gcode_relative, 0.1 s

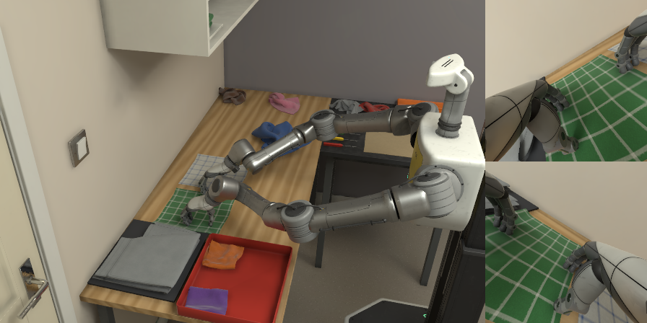R 855 -125 17, 1 12 -99, 100 1 2, 64, tips 12 11 134, 25 91 135, 6 92 135, -12 92 132. L 853 55 17, 1 -12 -99, -100 -1 -1, 64, tips 12 -10 134, 25 -91 136, 6 -91 135, -11 -92 132. Base. Camera 328 1439 1195, 21 -82 -53, -97 -25 0

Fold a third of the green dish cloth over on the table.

T1 G91 G1 X-3.8 Y-0.9 Z-0.1 A0.0 B0.0 C0.0 S63.8
T2 G91 G1 X-3.8 Y-0.9 Z-0.1
